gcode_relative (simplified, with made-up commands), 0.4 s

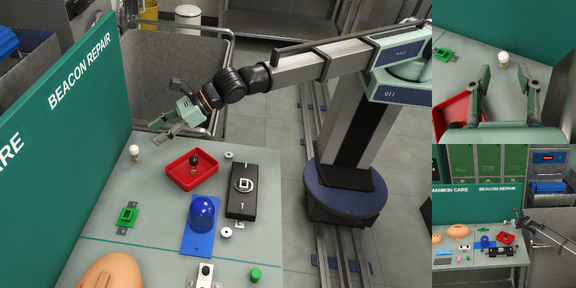R 605 -811 87, 37 -77 -52, -90 -43 0, 47. Camera 1228 -602 651, -73 -6 -68, -13 99 6

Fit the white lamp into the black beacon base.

G91 G1 X21.9 Y-43.0 Z-29.6
